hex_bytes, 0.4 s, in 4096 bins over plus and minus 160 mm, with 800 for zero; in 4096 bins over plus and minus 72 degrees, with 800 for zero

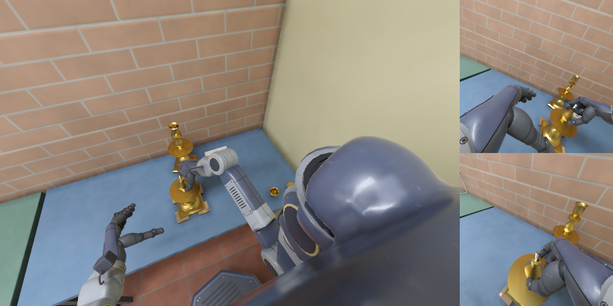R -173 595 342, -37 89 -27, -59 0 81, 22, tips 15 21 124, 15 71 125, 7 45 63, -10 43 56, -22 42 51. L -244 521 184, 43 55 72, 84 6 -54, 96, tips 15 12 123, 21 -106 124, 4 -106 125, -13 -107 122, -28 -104 102. Base. Camera 762, 0 77 64, 100 0 0

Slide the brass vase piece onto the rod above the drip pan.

7B08077927FB7FF80AB967F670E8287E88F4829800800800800800800800800800800800800800800800000800800800800800800800800800800800800800800800800800800
